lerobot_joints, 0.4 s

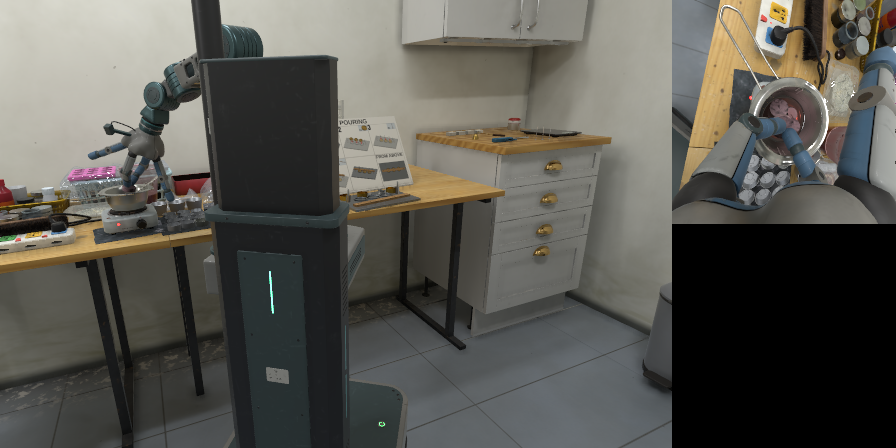R joints -82 12 -4 122 -17 34 74, 143 569 146, -7 49 -87, 99 15 0, 0, tips 0 -9 157, 121 0 141, 0 9 157, -121 0 141. Torso joints 450. Base. Camera -870 -289 391, 92 24 -31, 24 -97 -2
{"j1.pos": -82.0, "j2.pos": 12.4, "j3.pos": -3.5, "j4.pos": 121.9, "j5.pos": -16.8, "j6.pos": 33.8, "j7.pos": 73.9, "grip.pos": 0, "thumb_x.pos": 0.0, "thumb_y.pos": -9.3, "thumb_z.pos": 157.4, "index_x.pos": 121.2, "index_y.pos": 0.0, "index_z.pos": 140.8, "middle_x.pos": 0.0, "middle_y.pos": 9.4, "middle_z.pos": 157.1, "ring_x.pos": -121.1, "ring_y.pos": 0.0, "ring_z.pos": 140.8, "t1.pos": 449.8, "forward.pos": 0.0, "left.pos": 0.0, "turn_left.pos": 0.0}

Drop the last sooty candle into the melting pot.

{"j1.pos": -82.1, "j2.pos": 12.4, "j3.pos": -3.4, "j4.pos": 121.8, "j5.pos": -16.8, "j6.pos": 33.8, "j7.pos": 73.9, "grip.pos": 3, "thumb_x.pos": 0.0, "thumb_y.pos": -12.3, "thumb_z.pos": 157.3, "index_x.pos": 121.2, "index_y.pos": 0.0, "index_z.pos": 140.9, "middle_x.pos": 0.0, "middle_y.pos": 12.7, "middle_z.pos": 157.4, "ring_x.pos": -121.2, "ring_y.pos": 0.0, "ring_z.pos": 140.9, "t1.pos": 449.8, "forward.pos": 0.1, "left.pos": 0.0, "turn_left.pos": 0.0}
